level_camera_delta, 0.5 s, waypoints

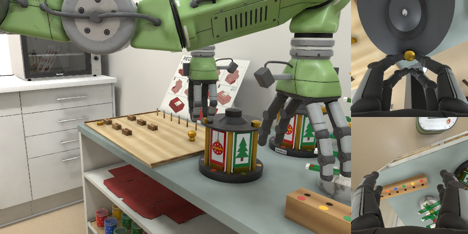R 201 177 467, 0 100 0, -34 0 94, 126, tips 18 -74 147, 18 74 147, -18 74 147, -18 -74 147. L 67 195 768, 0 100 0, 15 0 -99, 24, tips 18 19 147, 18 -20 147, -18 -8 147, -18 6 147. Base. Camera 353, 0 25 97, 100 -1 0

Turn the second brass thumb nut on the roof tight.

R500500500500500500500 L500500500500500500476t500472486i500539478m500536475r500464474 B500500500
